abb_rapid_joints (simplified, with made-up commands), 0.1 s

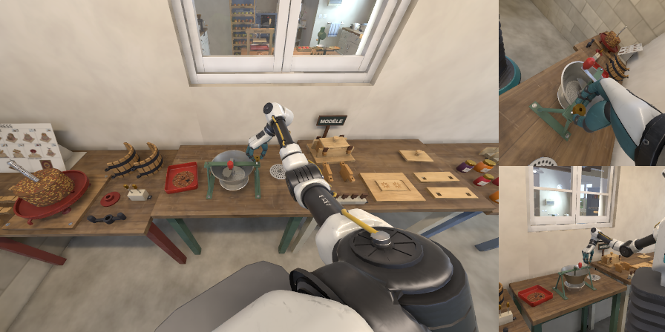R joints 47 26 60 57 -104 -77, 547 -352 208, 0 0 -100, 26 97 0, 21, tips 16 28 124, 24 63 126, 6 65 126, -10 43 55, -22 42 50. Torso joints 456. Base. Head -29 47. Camera 61 -41 760, 60 -33 -73, -48 -87 0
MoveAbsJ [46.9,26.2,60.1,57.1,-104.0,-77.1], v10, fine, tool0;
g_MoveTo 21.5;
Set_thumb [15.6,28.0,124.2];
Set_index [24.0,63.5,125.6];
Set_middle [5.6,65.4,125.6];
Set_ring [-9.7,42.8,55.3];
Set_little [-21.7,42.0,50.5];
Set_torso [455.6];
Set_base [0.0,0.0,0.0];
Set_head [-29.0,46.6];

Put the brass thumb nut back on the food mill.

MoveAbsJ [46.4,26.1,59.2,56.8,-103.1,-78.0], v80, fine, tool0;
g_MoveTo 6.2;
Set_thumb [16.6,45.2,119.2];
Set_index [22.6,55.2,123.3];
Set_middle [5.4,55.2,122.1];
Set_ring [-9.8,43.0,55.0];
Set_little [-21.4,42.0,50.5];
